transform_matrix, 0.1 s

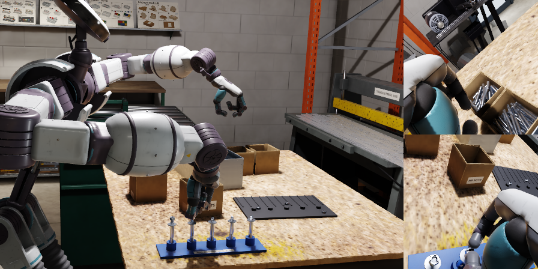R 485 -388 94, -19 -3 -98, 34 93 -9, 0, tips 24 43 133, 27 70 136, 9 56 78. L 616 422 222, 0 0 -100, -100 0 0, 8, tips 24 -38 133, 26 -79 136, 9 -54 93. Base. Camera 481 -1726 615, 1 98 -21, 100 0 4
right matrix: -0.919 0.345 -0.189 0.485 0.356 0.934 -0.028 -0.388 0.167 -0.093 -0.982 0.094; gripper: 0.000; thumb: 0.024 0.043 0.133; index: 0.027 0.070 0.136; middle: 0.009 0.056 0.078
left matrix: 0.000 -1.000 0.002 0.616 -1.000 0.000 -0.001 0.422 0.001 -0.002 -1.000 0.222; gripper: 0.008; thumb: 0.024 -0.038 0.133; index: 0.026 -0.079 0.136; middle: 0.009 -0.054 0.093
base: 0.000 0.000 0.000

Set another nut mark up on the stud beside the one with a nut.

right matrix: -0.920 0.343 -0.188 0.486 0.354 0.935 -0.029 -0.388 0.166 -0.093 -0.982 0.096; thumb: 0.025 0.048 0.131; index: 0.028 0.067 0.133
left matrix: 0.000 -1.000 0.001 0.616 -1.000 0.000 -0.001 0.422 0.001 -0.001 -1.000 0.222; middle: 0.009 -0.054 0.092
